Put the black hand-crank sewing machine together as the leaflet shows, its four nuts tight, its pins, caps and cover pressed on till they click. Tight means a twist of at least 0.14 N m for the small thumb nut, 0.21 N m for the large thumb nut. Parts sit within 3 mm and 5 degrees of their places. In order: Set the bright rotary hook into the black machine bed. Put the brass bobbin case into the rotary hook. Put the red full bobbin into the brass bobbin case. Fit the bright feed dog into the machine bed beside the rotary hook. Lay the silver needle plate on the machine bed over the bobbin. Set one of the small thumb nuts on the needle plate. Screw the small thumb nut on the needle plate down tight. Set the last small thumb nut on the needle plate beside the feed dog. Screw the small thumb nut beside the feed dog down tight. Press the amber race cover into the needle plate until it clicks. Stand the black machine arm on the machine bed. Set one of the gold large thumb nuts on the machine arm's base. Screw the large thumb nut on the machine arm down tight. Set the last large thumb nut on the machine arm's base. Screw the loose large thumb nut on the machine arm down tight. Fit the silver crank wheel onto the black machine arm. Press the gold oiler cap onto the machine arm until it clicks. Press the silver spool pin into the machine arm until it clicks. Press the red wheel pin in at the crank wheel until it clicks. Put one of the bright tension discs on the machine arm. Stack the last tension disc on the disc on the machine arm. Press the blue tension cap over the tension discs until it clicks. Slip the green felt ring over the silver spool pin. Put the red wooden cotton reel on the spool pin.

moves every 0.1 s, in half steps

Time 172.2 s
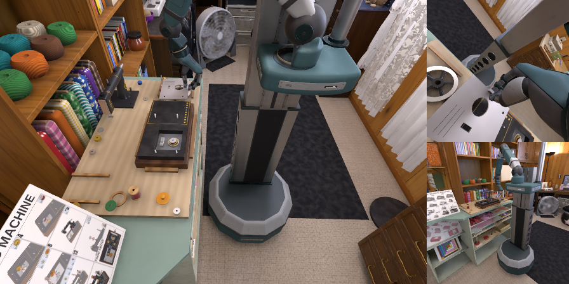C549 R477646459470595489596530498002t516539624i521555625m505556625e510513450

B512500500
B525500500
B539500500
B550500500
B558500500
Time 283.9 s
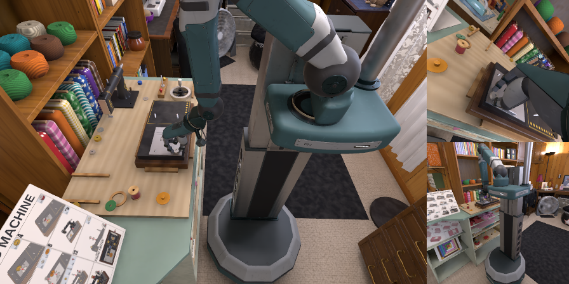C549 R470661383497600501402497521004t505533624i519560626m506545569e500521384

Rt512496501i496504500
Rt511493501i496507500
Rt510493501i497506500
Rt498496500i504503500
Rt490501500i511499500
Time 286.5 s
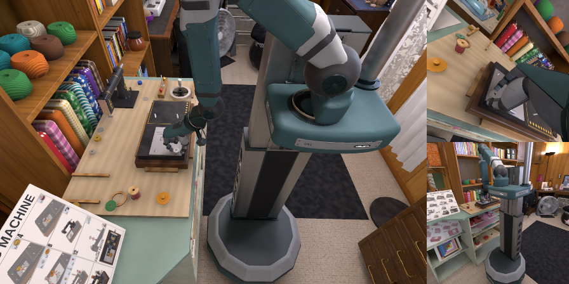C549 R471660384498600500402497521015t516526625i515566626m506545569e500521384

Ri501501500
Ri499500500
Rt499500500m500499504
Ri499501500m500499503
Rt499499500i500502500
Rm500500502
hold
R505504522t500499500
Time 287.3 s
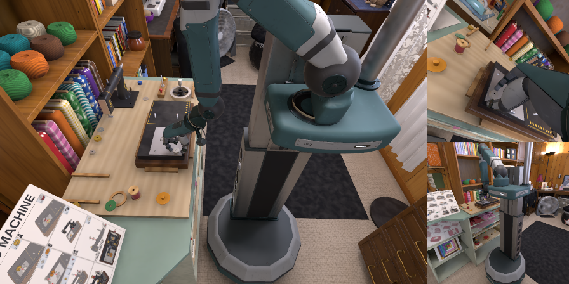C549 R470660384498600501402497521017t515525625i515569626m507544573e500521384

Rm500500501
hold
R505504522
hold
hold
R505502522i500501499
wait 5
Rt500506500i500496501
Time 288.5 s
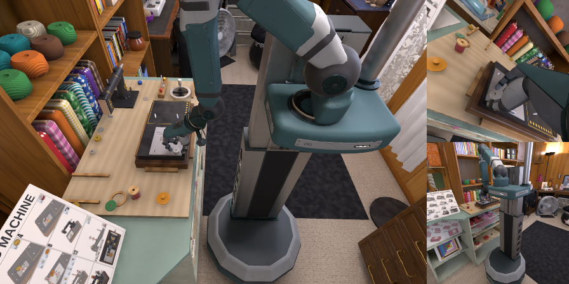C549 R471661384498600501402497521018t515524625i515570625m507544574e500521385

R503502520
Rt500506500i500496500
Rt500505500i500493500
R505502522t500505500i500493500
Rt500503500
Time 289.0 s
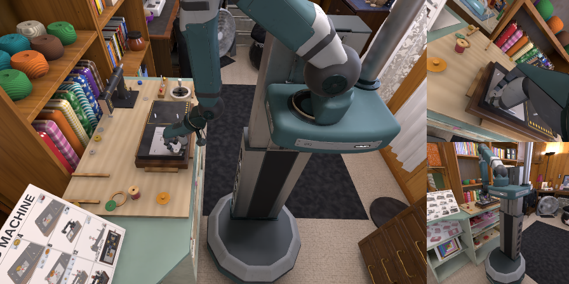C549 R470661384497600501402497521008t515531625i515564626m507544574e500521384

Rt500503499i500495499
R505504522t501509497i502490497m500499499
Rt501514496i502485495m500500497
Rt502516495i503484494
R505504522t502517495i503483494m500500497
R505506522m500500497
Rt501517495m500500497
R505504520m500500497
hold
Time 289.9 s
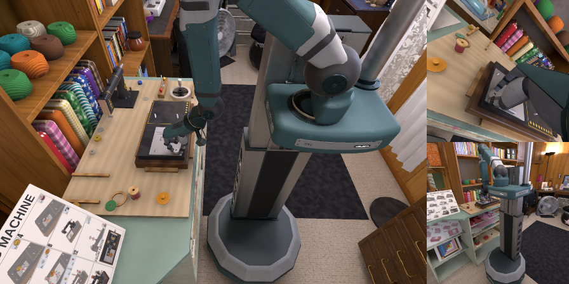C549 R470661384498600500402498521007t515531625i515562626m507544568e500521385

Rm500500497
R505504522
hold
Rm500500497
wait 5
R505500522t500509498i501492498
R505500520t500501500i500499500
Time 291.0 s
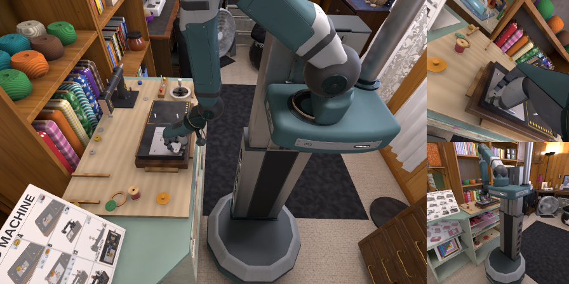C549 R470661384498600500402498521008t515531625i515563626m507544563e500521385

Rt500498500i500502500
Rt500495500i500504500
Rt500493499i500505499m500500502
Rt500496499m500497504
R505502522i500502500m499499509
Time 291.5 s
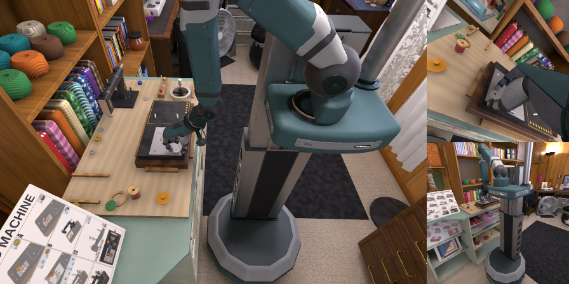C549 R470661384498600500402498521015t515525624i515568625m507543566e500521384

Rt500501500m499500508
Rt500505500i500495500m499502507
Ri500494499m500501504
Rt500505500i500494500
Rt500504500i500497500
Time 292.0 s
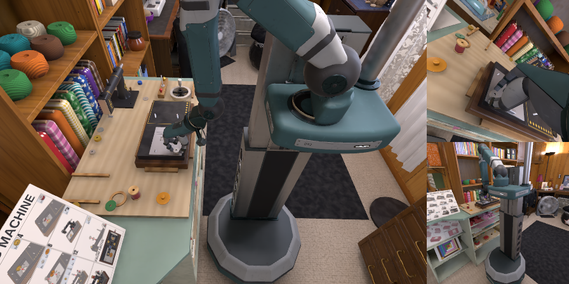C549 R470661384497600501402497521009t515530624i515565626m506543574e500521384

Rt500503500i499500500
Rt500501500i500501499
Rt501508498i502488497m500500499
Rt502517494i504479493m500500497
Rt503524490i505472489
Rm500500497
Rm500500497
Rt502523491m500500497
Rm500500497
R505500522498500500500
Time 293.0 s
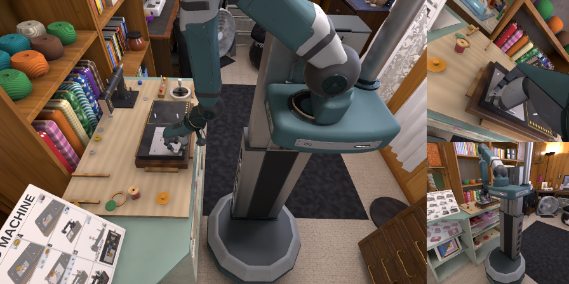C549 R470661384497600501402497521005t516533624i515562625m506544569e500521384

R505500522496502500500m500500497
R505500522494506502500
R507500522492508502500
R507500522492508502500t502523491i505475490m500500497
R507500522492508502500
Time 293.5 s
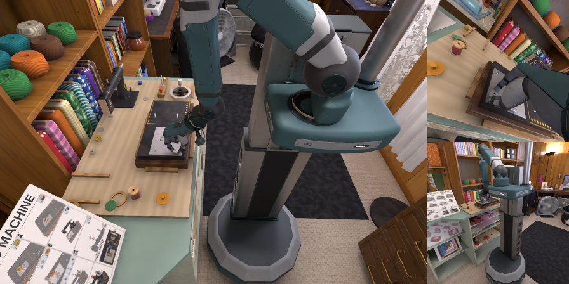C549 R470661384496600497404497526005t515533624i515562625m506544566e500521385

R507500522492508502500
R507500522494506502500m500501498
R507500524494506502500
R507500524492508502500
R507500524492508502500
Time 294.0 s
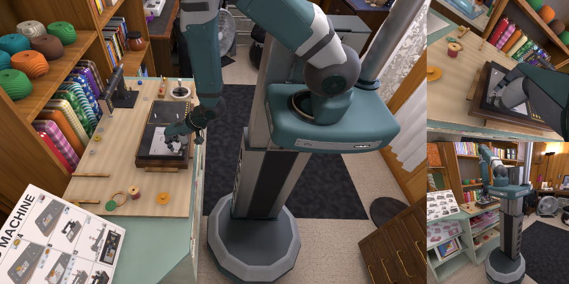C549 R470661384494599492406497534005t514533624i515562625m507545562e499522385

R507500524492508502500
R507500524492508502500
R507500524492508502500
R507500524494506502500
R507500524494506502500
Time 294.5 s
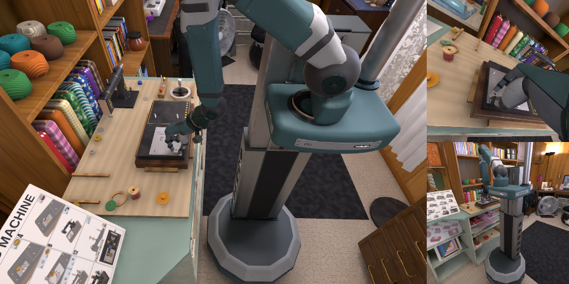C549 R470661384491599488409497541005t513533623i516562625m507545562e499522386

R507500524494508502500
R507500524494506502500
R507500522496504502500
Rt506523491
R505502522
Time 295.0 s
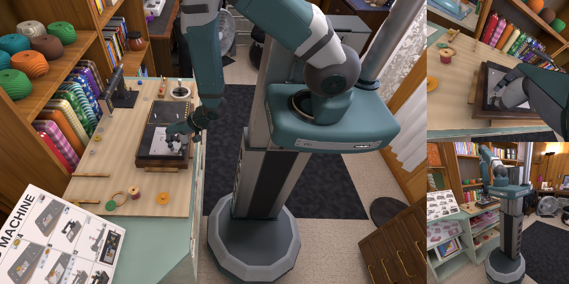C549 R470661384489598484411497546005t512533623i516562625m507545562e499523386

R505502522500498500500
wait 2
Rt508523491
Rt507520493i503479492
Rt503509498i501491498
Rt499499500i500501500
Rt500497500i500503500
Rt500496500i500504500
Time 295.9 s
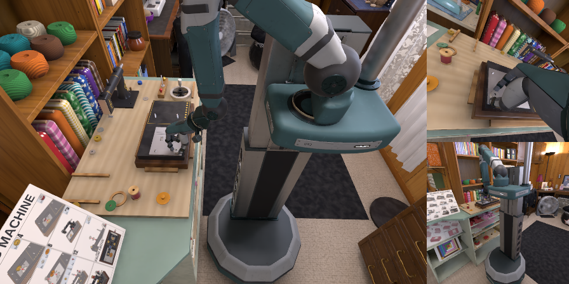C549 R470661384489598485411497545007t512532624i516563626m507545562e499523386

Rt502493500i500506500m500499504
Rm500499506
Ri499502500m500501507
Rt501499501m500500506
Rm500500506
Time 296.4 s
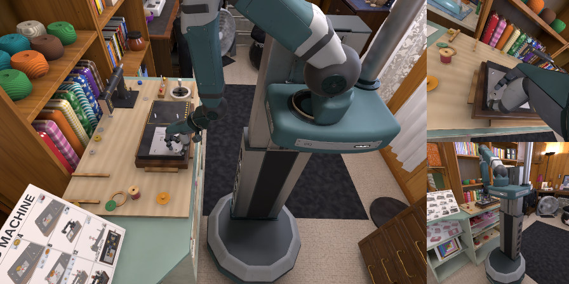C549 R470661384489598485411497545017t514524624i515569626m507545569e499523386

Rm500499504
Rt501500500m500500503
hold
R505500522t501498500i500502500
R503494522t500497500i500503500
R501488522
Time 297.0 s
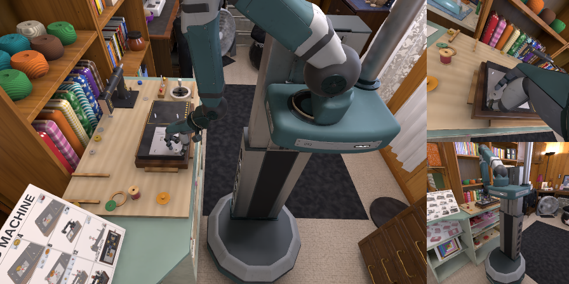C549 R470660384489598485411497545018t515524625i515570626m507544574e499522386

R495484522
R485486525500496500500
R469488527502494498500
R453490528502494498500
R435492530502492498500
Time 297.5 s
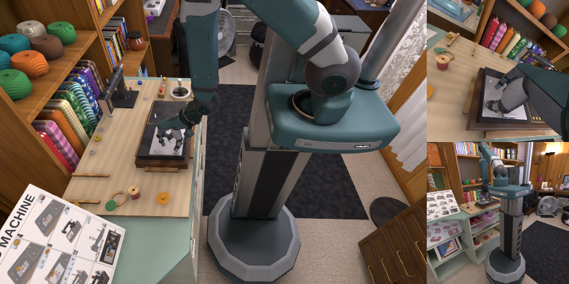C549 R465656385490599486410497543021t515522625i515572626m507544574e502518385

R419494533504490498500
R407496533506488498500
R401498533506488500500
R399498536506488500500
R399498536506488498500
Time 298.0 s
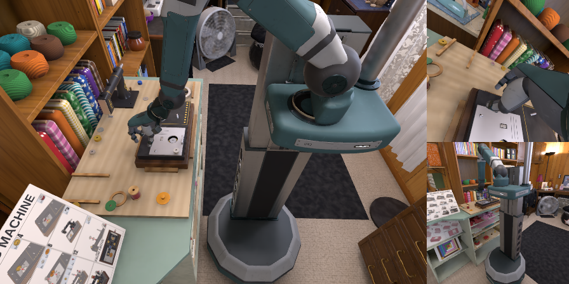C549 R439655389494599491406497534021t515522625i515572626m507544574e499521384

R399498534506488498500
R399498534506488500500
R399500534506488500500
R399500534504488500500
R399506532504490500500
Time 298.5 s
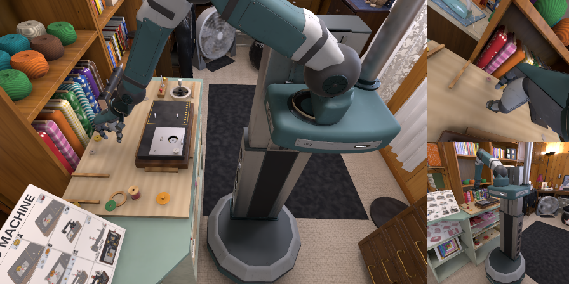C549 R411654393497600497403498524021t515522625i515572626m507544574e493532385

R401514531504490500500
R421538529504490500500
R445562524
R461566521
R465556519
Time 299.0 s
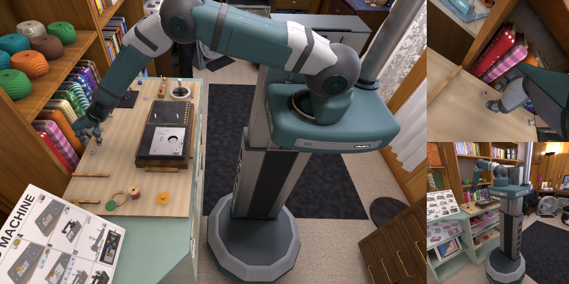C549 R393663395499600500402499519021t515522625i515572626m507544574e485552385

R475542517498498502500
R489534516
R499522516
hold
hold
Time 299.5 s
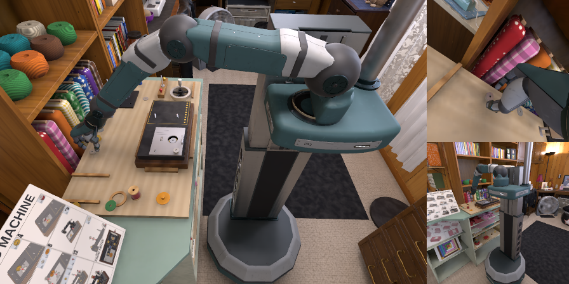C549 R388672395498600500402498518021t515522625i515572626m507544574e483562385

hold
hold
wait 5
R503512516
R503522516
R503524516
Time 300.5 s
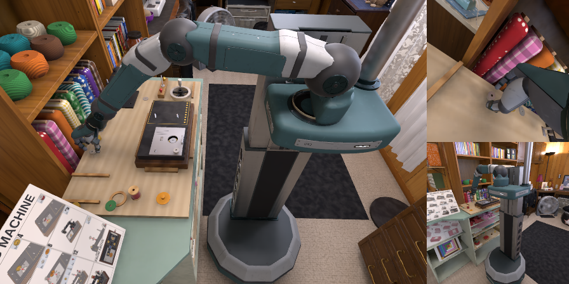C549 R388673395498600500402498518021t515522625i515572626m507544574e483564385

R505520516
R505512516
hold
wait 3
R503502518
R503502522
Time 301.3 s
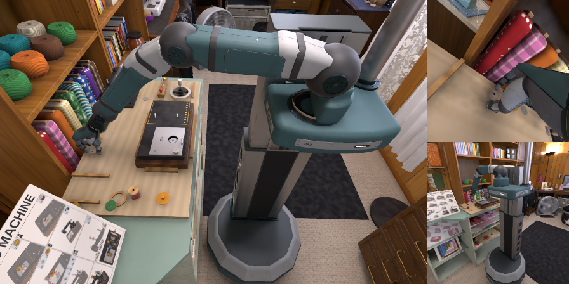C549 R388676395498600500402498518021t515522625i515572626m507544574e483565385

R503502524
R503502524
hold
hold
hold
Rt500507500i500494500
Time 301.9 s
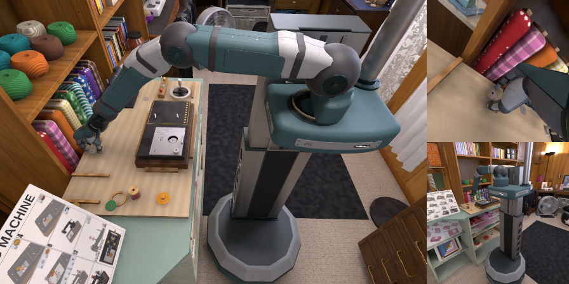C549 R388676396498600501402498519021t515522625i515572626m507544574e483566386

hold
Ri500493500
Rt500506500i500493500
Rt500505500i500493500
Rt500505500i500493500
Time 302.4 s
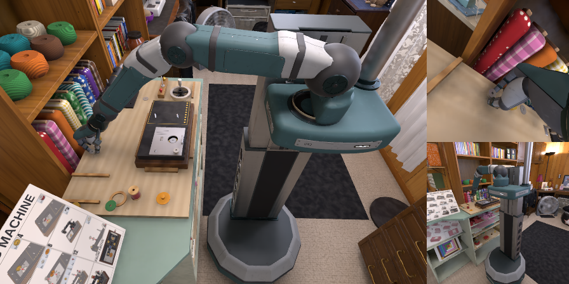C549 R388676396498600501402498519008t515530625i515562626m507544574e483566386

Rt500502499i500497499
Rt500507498i501492498m500500499
Rt501512496i502488495m500500497
hold
Rt501506498i501495498m500500497
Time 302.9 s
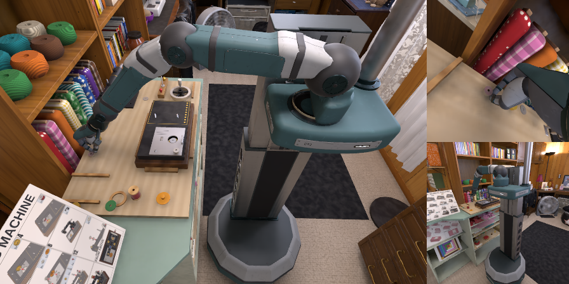C549 R388676396498600501402498519000t516539622i517552622m507544571e483566386

Ri500500501m500500497
Rt500499501m500500497
Rt499498502i499502502m499499504
Rt499499502i499501502
Rt500499501m500500502
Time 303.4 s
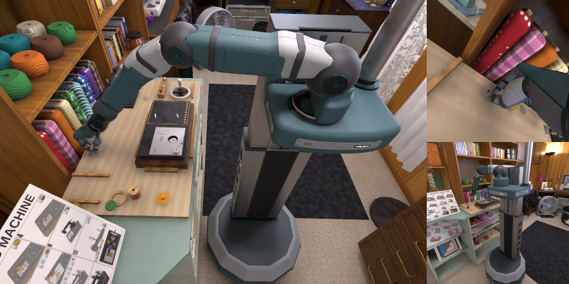C549 R388676396498600501402498519000t515537624i516555626m506543573e483566386

Rt500485500i499517500m500500502
Rt500485500
hold
hold
hold
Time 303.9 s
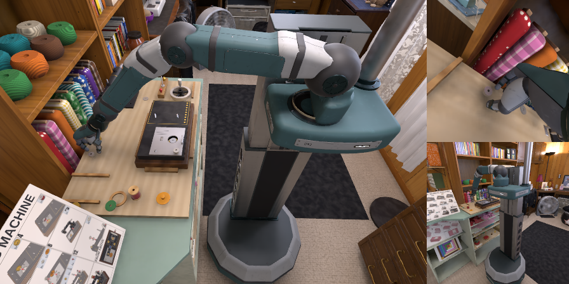C549 R388676396498600501402498519020t515522624i515571625m506543575e483566386

hold
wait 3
R503492518
R503482516498500500500
R502472514
R504472510498498500500
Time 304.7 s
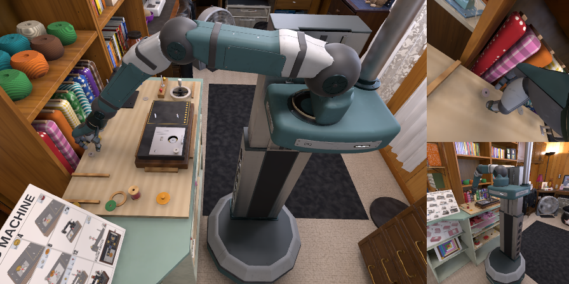C549 R388672396498600500402498519021t515522624i515571625m506543575e483562386

R502486508
R502508510
R502514512
hold
hold
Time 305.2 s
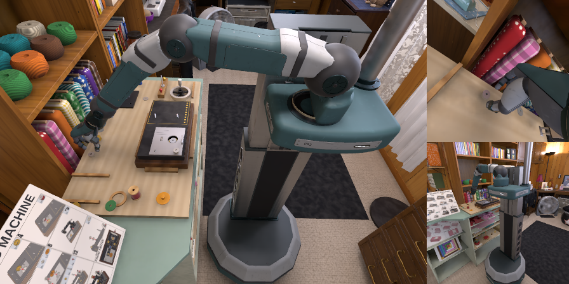C549 R388672395498600500402498518021t515522624i515571625m506543575e483561385

hold
hold
hold
hold
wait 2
R502508506498498500500
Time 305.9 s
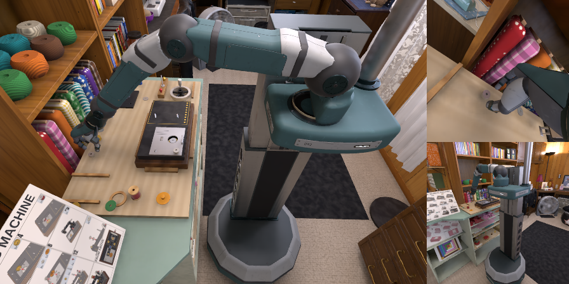C549 R388672395498600500402498518021t515522624i515571625m506543575e483562385

R504516498498496500500
R504522500
R502522508
R502516514498498502500
hold
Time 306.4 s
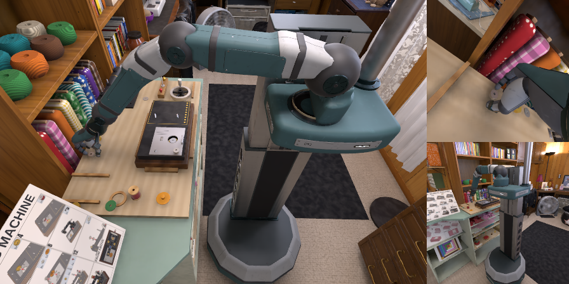C549 R388676392498600500401498517020t515522624i515571625m506543575e483565384

hold
hold
Rt500505500i500496500
hold
Ri500496500
Rt500504500i500495500
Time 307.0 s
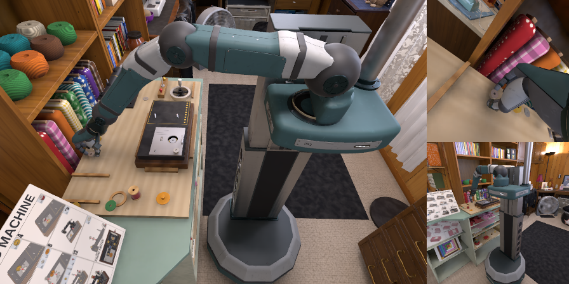C549 R388676392497600500401497517015t515526624i516568625m506543575e483565384

Rt500503500
Rt500503500i500495500
Rt500504500i500495500
Ri500495500
Rt500501500i499500500
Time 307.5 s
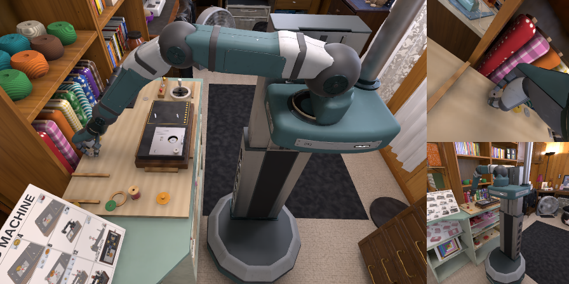C549 R388676392497600500401497517008t515530624i515563626m506543575e483565384

R503502516t500504499i500495498m500500499
Rt501509497i502489496m500500497
Rt501514496i502485495
Ri502487496m500500497
Rm500500497
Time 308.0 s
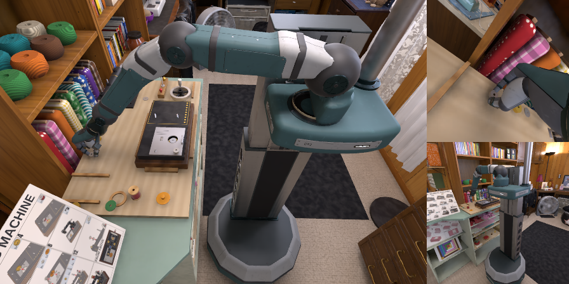C549 R388676392497600500401497517007t515530624i516561625m506543571e483565384

Rm500500497
Rm500500497
Rm500500497
R503500516
R503492516m500500497
R505482516
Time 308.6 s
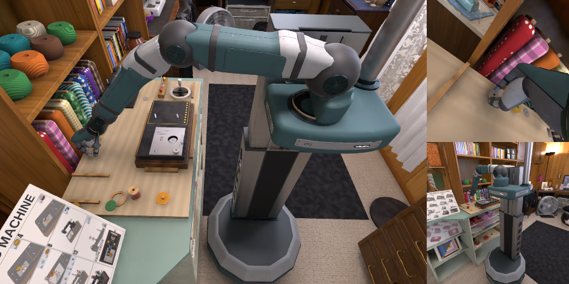C549 R388675392497600500401497517007t515531624i516561625m506544566e483564384

R513474518498500500500m500500497
R525472517
R545470514
R564468512m500501498
R586468511498500500500
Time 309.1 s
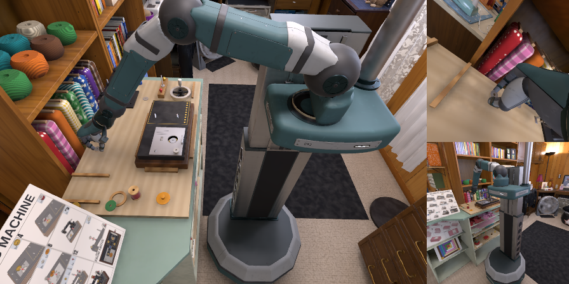C549 R399666391497600500402497517007t515531624i516561625m506544563e485550384

R600470511
R610474510498500498500
R612476510498502498500
R614476510
R614476510
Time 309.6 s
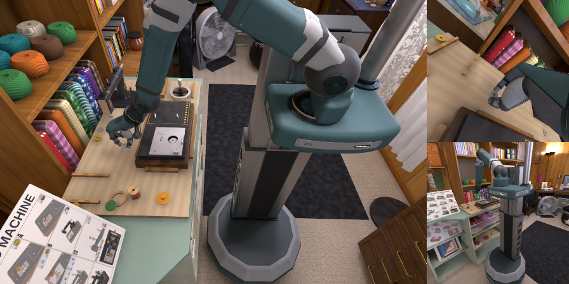C549 R424660389496600500402496519007t515531624i516561625m506545563e494530384

R610478512498502498500
R604480512
R591486515
R577494515498500498500
R555504518
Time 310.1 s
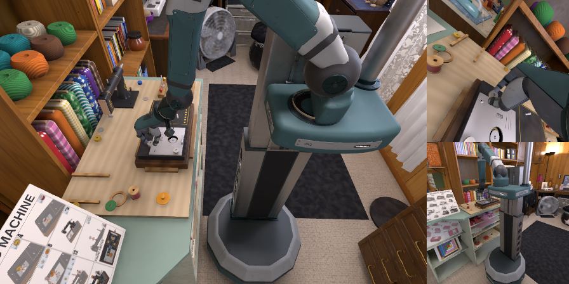C549 R448655387497600500402497521007t515531624i516561625m506545563e501519384

R535510519498500498500
R517510519
hold
hold
hold
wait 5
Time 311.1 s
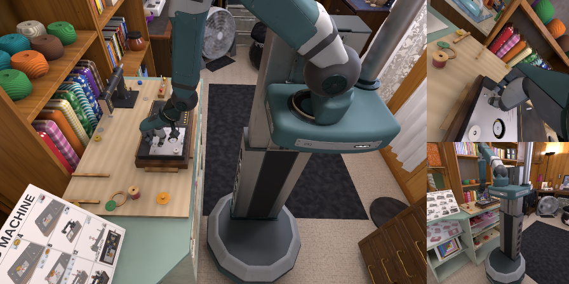C549 R452656387498600500402498521007t515531624i516561625m506545563e501519384

R502504514498498500500t502514496
R500504510498496500500
R500508508
R500510510498496500500
hold
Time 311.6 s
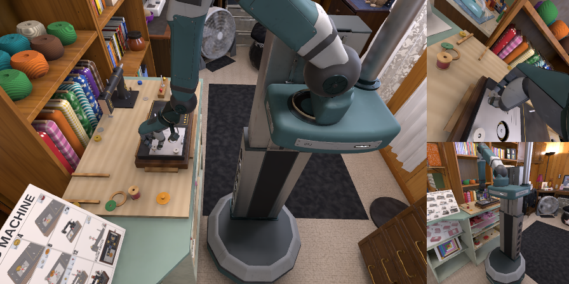C549 R451657385498600500402498519007t515531624i515561625m506545563e500520383

hold
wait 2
R505504522
R505508522
R505508522
R503508520
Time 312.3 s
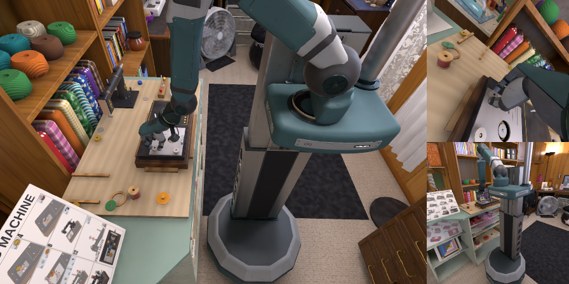C549 R452658385498600500402498519007t515531624i515561625m506545563e500520383

R503510520
R503512520
R503512522
R505510522
R503502520
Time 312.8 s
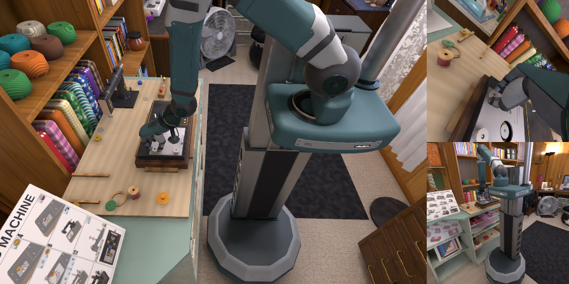C549 R451660385498600500402498519007t515531624i516561625m506545563e499522383

hold
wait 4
R505502520
R507502520
R509504520500498500500
hold
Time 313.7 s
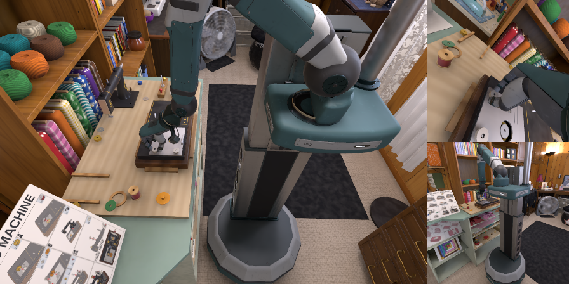C549 R452660385498600500402498519007t515531624i515561625m506545563e499522383

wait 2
Rt501507498i501493498m500500501
Rt500496500i500504500m500500502
Rt498495500i501504500m500500503
R505502520t494496500i506502500m500500503
Rt489501500i511498500
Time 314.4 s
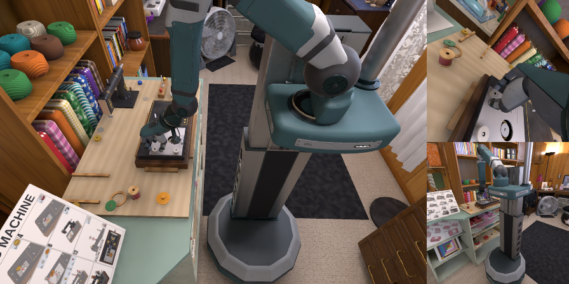C549 R452660385498600500402498519012t512528624i519566626m506545566e499522383

Rt487506500i513494500m500500502
Rt491507500i509493500
Rt499510500i501491499m500500502
Rt508513499i495487497
Rt512515498i493485495
